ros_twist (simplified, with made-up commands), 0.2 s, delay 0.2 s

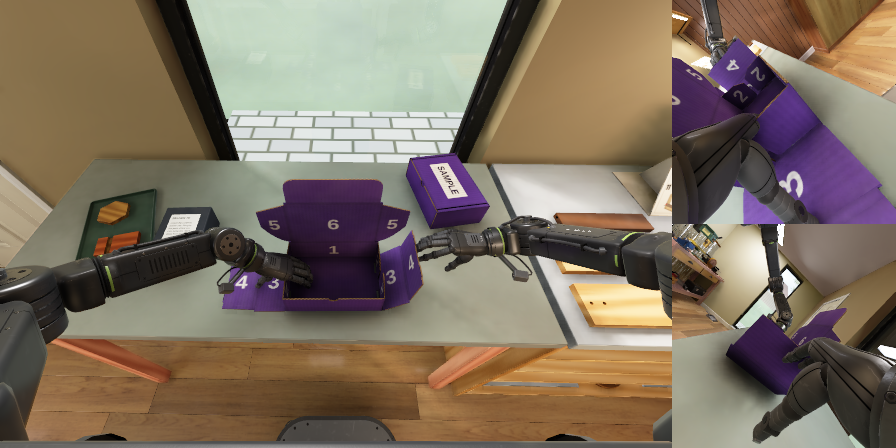R 469 -231 937, 0 57 -82, 1 82 57, 81, tips 13 -10 103, 18 84 106, 3 98 103, -10 92 101, -23 86 87. L 444 128 865, 2 -1 -100, -2 100 -1, 81, tips 13 23 96, 18 -101 97, 4 -103 96, -10 -103 94, -24 -99 77. Base. Head 0 52. Camera 125 -2 1522, 62 0 -79, 0 -100 0

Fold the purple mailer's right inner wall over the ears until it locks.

right_twist: {linear: {x: -0.001, y: 0.172, z: 0.050}, angular: {x: 0.00, y: 0.00, z: 0.00}}
right_gripper: {position: 0.070}
right_thumb: {thumb_x: 0.001, thumb_y: 0.030, thumb_z: -0.001}
right_index: {index_x: 0.000, index_y: -0.019, index_z: 0.001}
right_middle: {middle_x: 0.000, middle_y: -0.016, middle_z: -0.001}
right_ring: {ring_x: 0.000, ring_y: -0.013, ring_z: -0.001}
right_little: {little_x: 0.002, little_y: -0.027, little_z: 0.014}
left_twist: {linear: {x: 0.000, y: 0.000, z: 0.000}, angular: {x: 0.00, y: 0.00, z: 0.00}}
left_gripper: {position: 0.081}
left_thumb: {thumb_x: -0.005, thumb_y: 0.004, thumb_z: -0.001}
left_index: {index_x: 0.000, index_y: 0.000, index_z: 0.000}
left_middle: {middle_x: 0.000, middle_y: 0.000, middle_z: 0.000}
left_ring: {ring_x: 0.000, ring_y: 0.000, ring_z: 0.000}
left_little: {little_x: 0.000, little_y: 0.000, little_z: 0.000}
cmd_vel: {linear: {x: 0.000, y: 0.000}, angular: {z: 0.00}}
head: {pan: 0.00, tilt: 0.00}
